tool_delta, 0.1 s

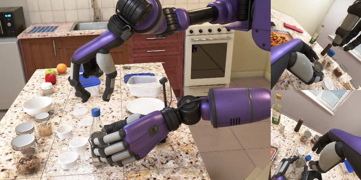R -160 447 977, 0 100 0, -98 0 21, 49, tips 26 44 218, 41 119 219, 11 120 219, -17 70 116, -37 68 104. L -149 611 966, -85 36 39, 42 -1 91, 66, tips 27 -37 217, 36 -128 219, 7 -131 219, -22 -133 213, -48 -137 191. Camera 740, -2 41 91, 100 4 0

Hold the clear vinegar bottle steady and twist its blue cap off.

R502500507500500500494t500502500i500499500m500499500r500500499l501500500 L499499509502498500496t499499501i500504501m500504501r500505500l500506500
